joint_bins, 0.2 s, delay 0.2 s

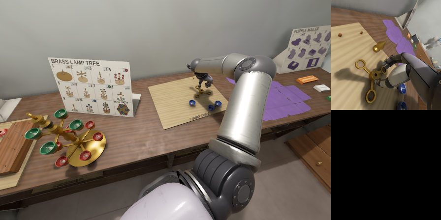R joints 136 52 6 76 -88 -69 113, 458 -535 60, 0 0 -100, -22 -97 0, 39, tips 12 13 105, 20 65 105, 5 65 106, -8 34 55. Torso joints 693. Base. Head -31 54. Camera 114 -40 556, 51 -30 -81, -51 -86 0

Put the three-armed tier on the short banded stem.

121 128 129 128 127 133 133 94 128 132 128 128 124 128 128 123 128 128 128 128 128 128 128 128 128 128
